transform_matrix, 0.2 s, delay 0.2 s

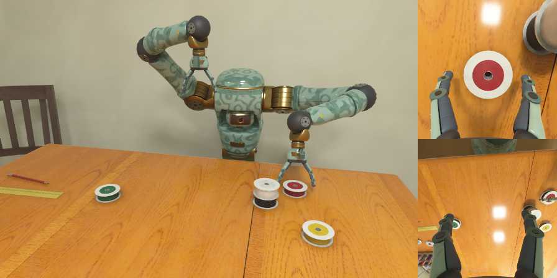R 346 -90 1032, 0 0 -100, 0 100 0, 83, tips 0 -50 96, 0 49 97. L 424 211 790, 34 2 -94, 7 -100 0, 83, tips 0 50 97, 0 -49 97. Camera 1208 133 1197, -92 -21 -34, -22 98 0
right matrix: -1.000 -0.001 -0.002 0.346 -0.001 1.000 -0.002 -0.090 0.002 -0.002 -1.000 1.032; gripper: 0.083; thumb: 0.000 -0.050 0.096; index: 0.000 0.049 0.097
left matrix: 0.938 0.066 0.342 0.424 0.062 -0.998 0.022 0.211 0.342 0.001 -0.940 0.790; gripper: 0.083; thumb: 0.000 0.050 0.097; index: 0.000 -0.049 0.097

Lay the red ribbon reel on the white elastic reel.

right matrix: -1.000 -0.001 -0.001 0.346 -0.001 1.000 -0.001 -0.090 0.001 -0.001 -1.000 1.032
left matrix: 0.938 0.066 0.342 0.424 0.062 -0.998 0.022 0.211 0.342 0.001 -0.940 0.775; thumb: 0.000 0.049 0.097
